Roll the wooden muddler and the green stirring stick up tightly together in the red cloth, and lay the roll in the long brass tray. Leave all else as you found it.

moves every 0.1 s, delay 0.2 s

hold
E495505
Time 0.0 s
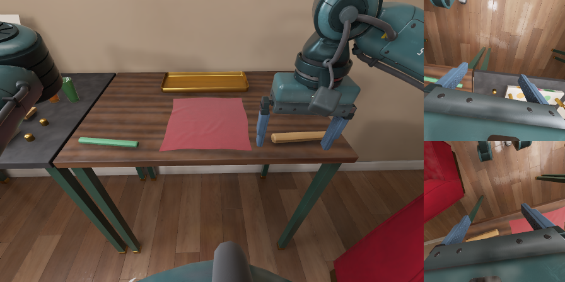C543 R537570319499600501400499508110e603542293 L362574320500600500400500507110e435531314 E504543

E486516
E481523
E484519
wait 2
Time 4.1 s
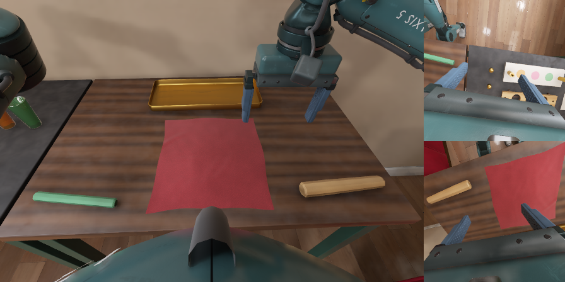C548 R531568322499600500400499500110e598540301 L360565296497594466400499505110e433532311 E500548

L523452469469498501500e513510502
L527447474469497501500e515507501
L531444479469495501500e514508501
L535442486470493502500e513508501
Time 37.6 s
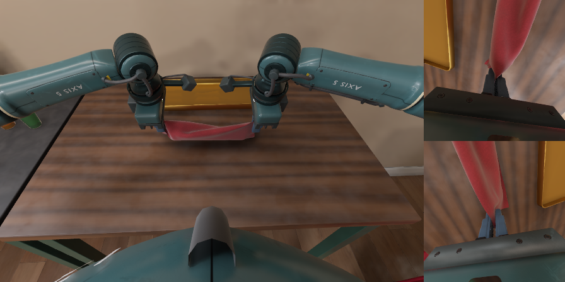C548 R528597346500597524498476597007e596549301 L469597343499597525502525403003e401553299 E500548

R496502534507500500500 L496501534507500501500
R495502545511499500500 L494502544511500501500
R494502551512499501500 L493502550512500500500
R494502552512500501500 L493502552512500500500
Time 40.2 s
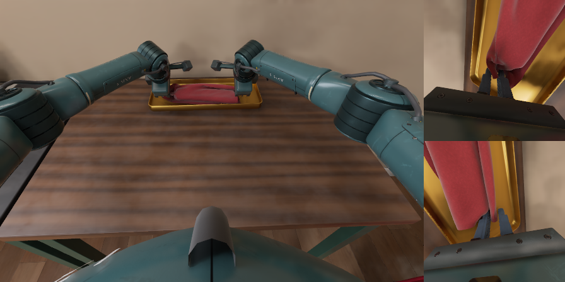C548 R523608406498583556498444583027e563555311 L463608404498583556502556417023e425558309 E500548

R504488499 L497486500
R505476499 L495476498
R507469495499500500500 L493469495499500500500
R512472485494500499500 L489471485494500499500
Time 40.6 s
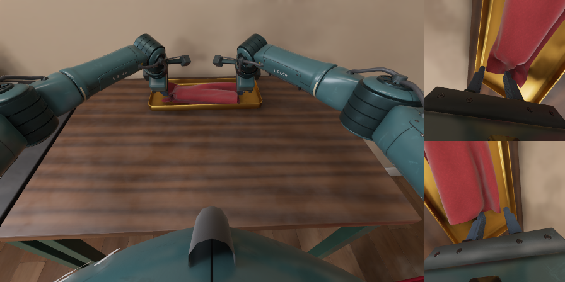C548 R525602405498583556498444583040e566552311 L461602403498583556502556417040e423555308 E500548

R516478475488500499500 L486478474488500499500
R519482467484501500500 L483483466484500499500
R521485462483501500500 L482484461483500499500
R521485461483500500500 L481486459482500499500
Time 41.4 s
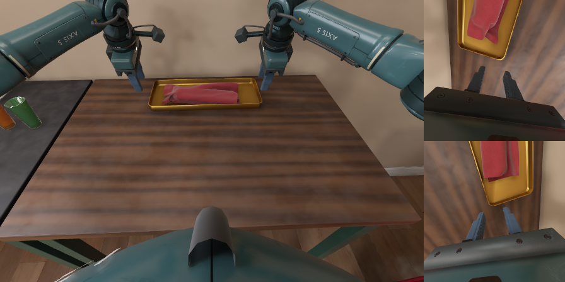C548 R539586382500597524498476597040e582543309 L448586379499597524502524403040e409546304 E500548

R501499497498500500500
hold
L500500500
R499500500500501500460 L500500500500500500486
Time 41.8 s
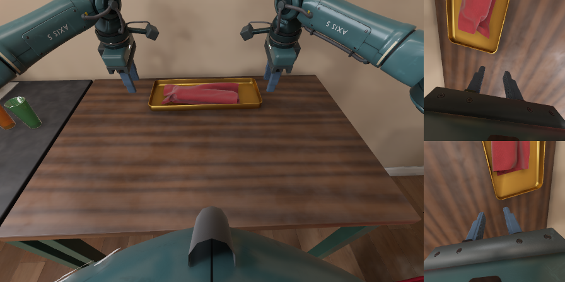C548 R541585378499598518498482598040e584542308 L447585376499598518502518402040e407545303 E500548

R497501500500503501500 L501501501500497500500
R494503500500506502500 L502503502500494499500
R490505501501510505500 L504505503501489498500
R487505502501513506500 L505506504501485497500
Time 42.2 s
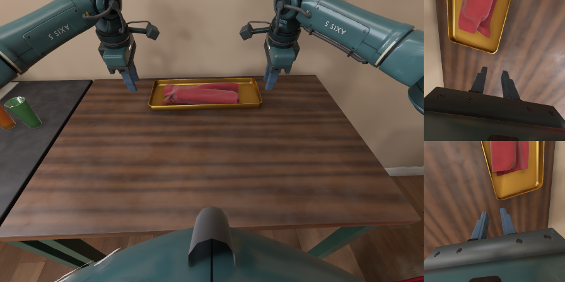C548 R539586378499598517503483598018e583542308 L447585376499598518507518402026e407545303 E500548

R485506501501515507500 L506506504501483496500
R484506501501516507500 L506507505501483496500
R484506502502517507500 L506507505501483496500
R484506502502517507500 L506507505501483496500
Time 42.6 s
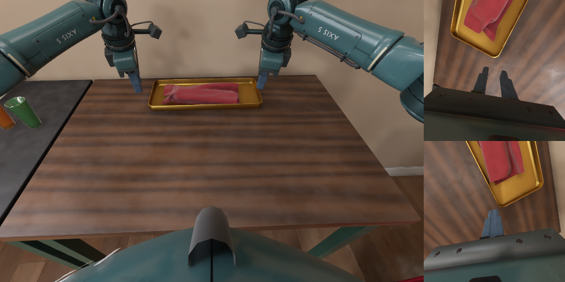C548 R534588379494598519522482596000e582544308 L449587378500598519528518406026e409546304 E500548

R485506502501516507500 L505507505501483497500
R484506502501515508500 L505506505501483497500
R484506502501516508500 L506506505502483497500
R485506502501516507500 L506507504502483496500
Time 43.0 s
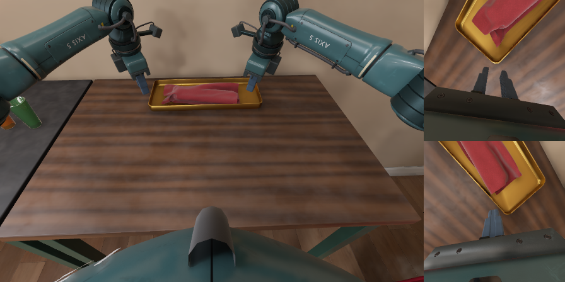C548 R527590380489597524547484587000e580547309 L452590380500598520552517416026e411548305 E500548

R485506502501516507500 L505507504501483496500
R485506502502516507500 L505507505501483496500
R485506502502516507500 L506506505501483497500
R485505502501516507500 L506506505501483497500
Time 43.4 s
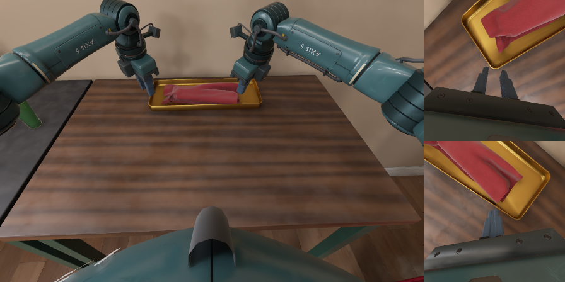C548 R520593381484594529571490570000e578550309 L454594382501598522575514435026e414550306 E500548

R484506502501516507500 L506507505501482496500
R485506502501516507500 L506507505501483496500
R485506502501516507500 L505507505501483497500
R486505502502516507500 L505506504501483497500
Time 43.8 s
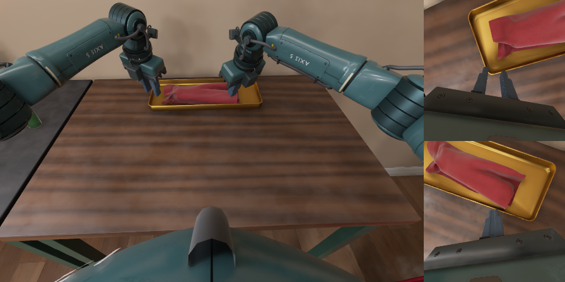C548 R514595381482592534584497553000e576552309 L457596384501597523589510455026e417551307 E500548

R485506502502516508500 L506507504501483496500
R485506502501516508500 L506506505502483496500
R485506502501516507500 L505506505502483497500
R487505502501515506500 L505506504501484497500
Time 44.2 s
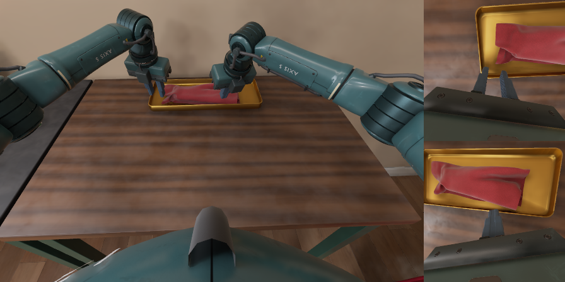C548 R508598382481589540595506531000e574555309 L459599386500597524598505479026e420553308 E500548

R490504501501511505500 L504505503500488497500
R493503501501508504500 L503504502500492498500
L501502501501496499500
hold
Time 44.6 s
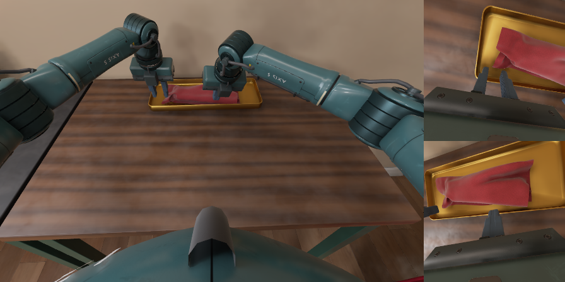C548 R502600383482587545598514513000e570558310 L461601388500597525600500500026e423554308 E500548

R500500500500500500500 L500500500500500500500
hold
hold
R497501501 L500505502500500501506
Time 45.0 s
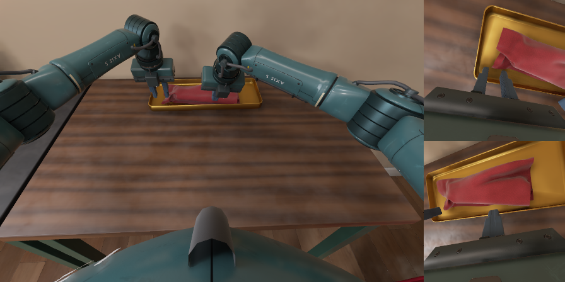C548 R502600383482587546598515510000e569558310 L461602388500597525600500502026e423554308 E500548

R494503503499499501500 L500511504
R490506505497498503500 L501518506500500500500
R488508507496498504500 L501520506
R489509506497499504500 L501517504
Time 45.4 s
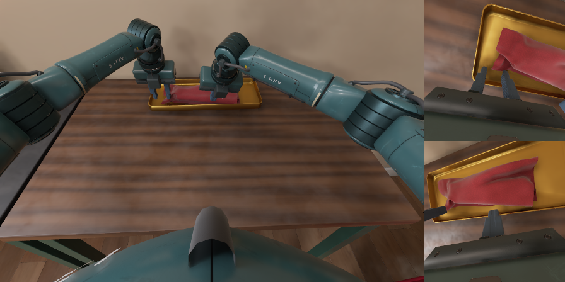C548 R500601384480587545598517511000e568558310 L461605389499597525600501502032e425555309 E500548

R493510505498499503500 L500512502500500500496
R497511504498499501500 L502506501
R499511504 L502504501500500500488
R499510503 L503504501
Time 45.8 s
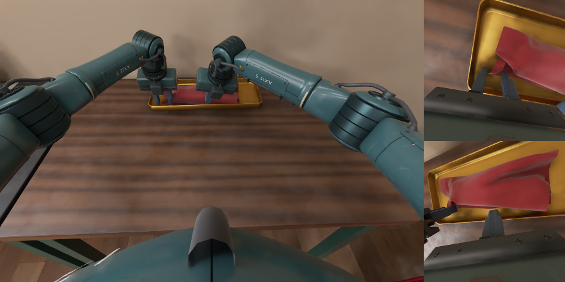C548 R496605386475588540597522512000e562560310 L462611391499597525600500502028e428557309 E500548

R500508503 L501504500500499501490
R500504507502500500500 L503504500
R501501511506500500500 L501504500500500501495
R501500516510500500500 L502504500
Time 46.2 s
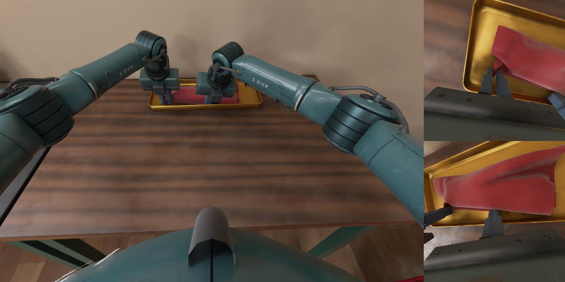C548 R496609388475588540597522512000e560561310 L464611391499597526600500502009e429557309 E500548

R501500519512500501500 L500504500
R501500517510500501500
R501499512507500500500 L500504500
R503493502502501498500
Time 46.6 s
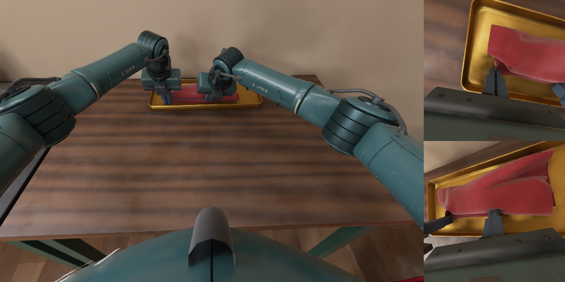C548 R496609395474581552597521516000e560562310 L465611391499597526600500502003e430557310 E500548

R507486493496503496532
R520482487491504494500
R532483484487505491500
R544490485485505489500
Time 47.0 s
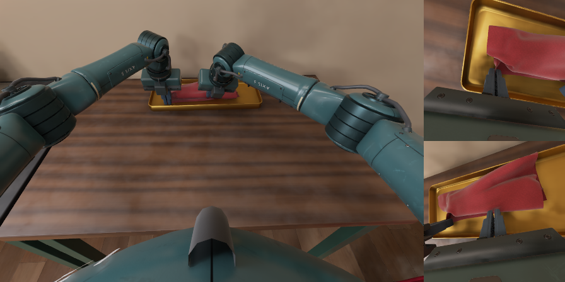C548 R499605394479583552598517513008e561561310 L465611391499597526600501502003e430557310 E500548

R548497488486504489500
R542501492489504492500
R529502495492503494500
R515501497
